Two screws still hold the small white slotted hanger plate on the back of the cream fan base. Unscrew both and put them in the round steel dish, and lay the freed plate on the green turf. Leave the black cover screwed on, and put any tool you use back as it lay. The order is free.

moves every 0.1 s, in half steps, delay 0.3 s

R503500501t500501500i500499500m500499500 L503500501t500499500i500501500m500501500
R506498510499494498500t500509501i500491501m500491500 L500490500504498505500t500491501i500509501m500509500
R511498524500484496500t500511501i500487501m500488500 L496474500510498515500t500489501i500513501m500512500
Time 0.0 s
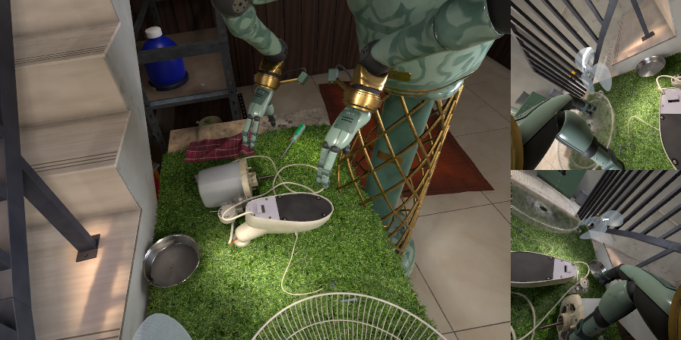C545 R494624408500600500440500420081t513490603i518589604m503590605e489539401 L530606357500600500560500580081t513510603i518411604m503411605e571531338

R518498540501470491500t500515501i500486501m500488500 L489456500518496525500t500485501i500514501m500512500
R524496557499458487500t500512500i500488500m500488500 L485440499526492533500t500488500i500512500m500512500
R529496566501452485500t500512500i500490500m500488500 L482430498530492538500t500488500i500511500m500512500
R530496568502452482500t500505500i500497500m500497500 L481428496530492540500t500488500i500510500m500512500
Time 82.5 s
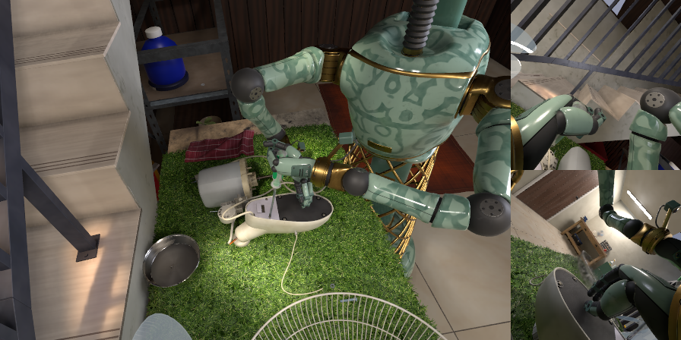C545 R519661379506586450542452423006t513531603i518550605m504550605e489586401 L498611381440495580579506561000t530443588i516468554m505468551e584612330

L484510470523406500500
Rt500480503 L491512476519422499500
L496510484513446499500e467518577
Rt500481503 L502506495507474502500
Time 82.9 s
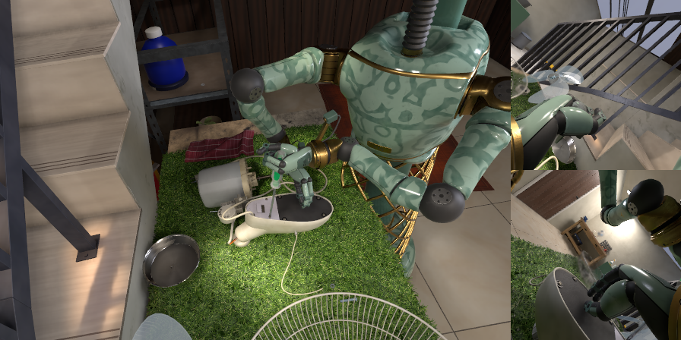C545 R519660379506586450542452423007t512530603i518550605m504550605e489586401 L492610373403487521522495597000t530443588i516468554m505468551e570620348

L503502503503504501500
L505502513496532501500
L505504524489560500500
L511506530485586499500
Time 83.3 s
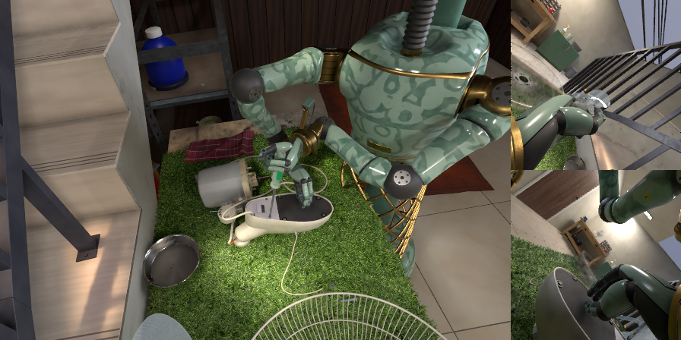C545 R519661379507586449542452423006t513531603i518550605m504550605e489586401 L492610369401487490491489599000t530443588i516468554m504468552e566622356

L519508533482598498500e577458393
Rt499481503 L526506529484598498500e575454416
L531506525484592498500e567464440
L531506520484584498500e552494469
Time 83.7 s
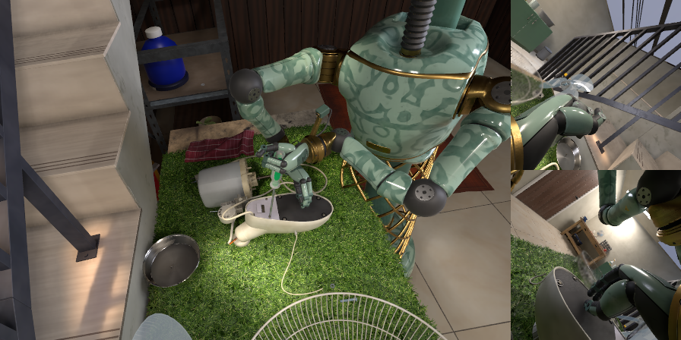C545 R518661379507586450541452423006t513531603i518550605m504550605e489586401 L493610375409488540540498592000t530443588i516468554m504468552e578617337

Rt499482504 L528510517483576496500
L529514508483574496500e506540517
L532514500483580496500e474508516
L532510499486586497500e440468517
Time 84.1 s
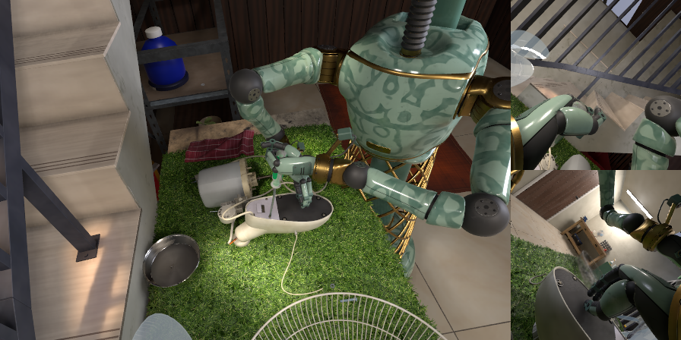C545 R518661379507586450541452423006t514531603i518550605m504550605e489586401 L500611382453497588588506548000t530443588i516468554m504468552e589616330

L526508494489580498500e423452527
Rt500481502 L521506492491568499500
R497514497t499480502 L518504495494544500500
L506502500497518499500
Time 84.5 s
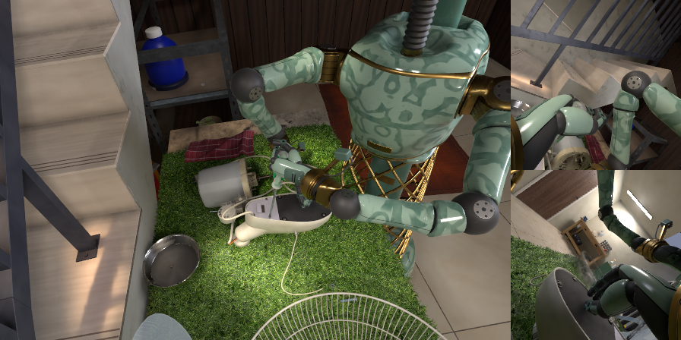C545 R519660379506586450542452423006t512532604i518550605m504550605e489586401 L508613382510510599599506489000t530443588i516468554m504468552e578612334

Rt498479503 L501502502
Rt498478503
L503502501500502500500
Rt498478503
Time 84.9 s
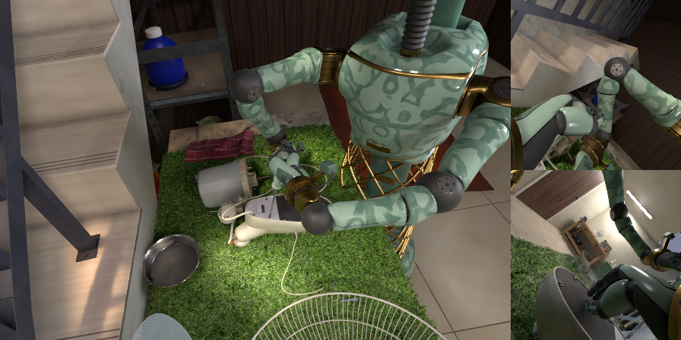C545 R518661379507586450541452423006t513532603i518550605m504550605e489586401 L511614380535514593593505464000t530443588i516468554m504468552e571608339

Le498508505
Rt498477503
L500506504
R499512498 L500510506
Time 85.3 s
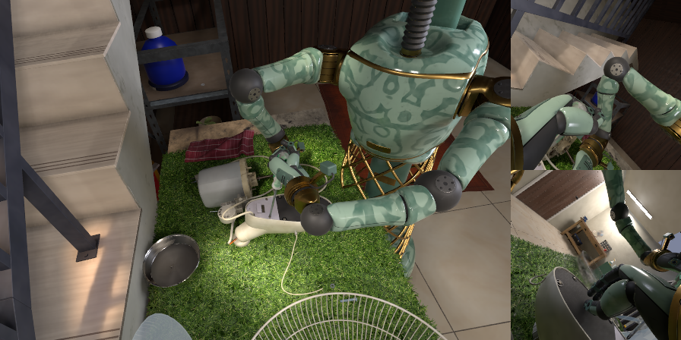C545 R518661379507586450541452423006t513531603i518550605m504550605e489586401 L512614380535514593593505464000t530443588i516468554m504468552e571609339

L491512510502482499500
L482510509508458499500
L473508508514438497500e575550467
L466508507518422495500e578558479
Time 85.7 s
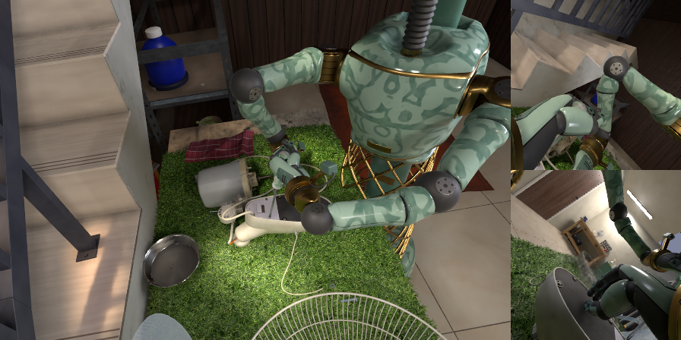C545 R519660379506586450542452423007t512531604i518550605m504550605e489586401 L511614381530514594595506469000t530443588i516468554m505468552e573611338

Rt499477502 L465508503519416499500e563540486
L467504498522422500500
R493514498 L473502496522430502500
Rt500478503 L475502490522430502500
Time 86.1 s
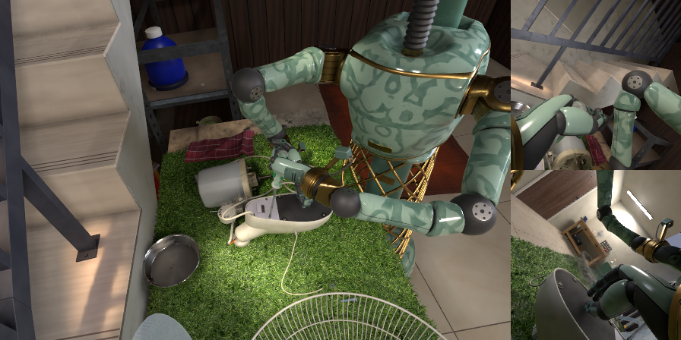C545 R519660379506586449542452423007t511530604i518550605m504550605e489586401 L504613383477506597597508523000t530443588i516468554m505468552e588619332

L472504487522420500500
Rt499478503 L471506481521410498500e440536555
Rt499478503 L475508475521404498500
L482510469523400500500
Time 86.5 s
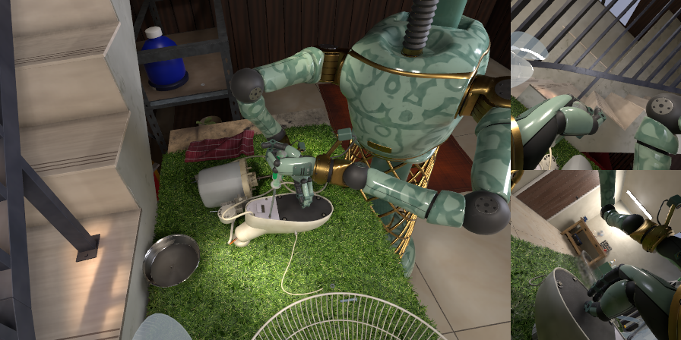C545 R519660379506586450542452423007t513530604i518550605m504550605e489586401 L496611379429492569569504572000t530443588i516468554m505468551e583613331

L491510471522412500500
L497510482515432501500e457524594
L498508490509460501500e478516560
L501504497504488500500
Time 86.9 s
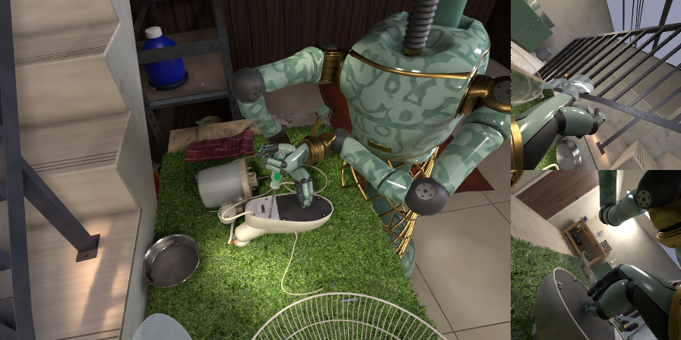C545 R519660379506586449542452423007t512530604i518550605m504550605e489586401 L492610371401486506507492599000t530443588i516468554m505468551e569621351

L502502506500520500500
L503504518494546500500
L508504527487574501500
Rt498476502 L517506532483594500500
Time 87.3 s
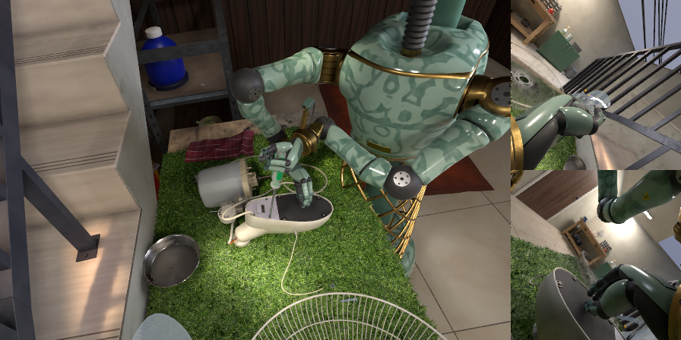C545 R518660379507586449541452423006t513531604i518550605m504550605e489586401 L491610370401487495497489599000t530443588i516468554m504468552e567623355

L523508532482598498500
L527506526484596498500e571456428
R497512499 L530506523484590498500e560480456
L527508520483580496500e540514487
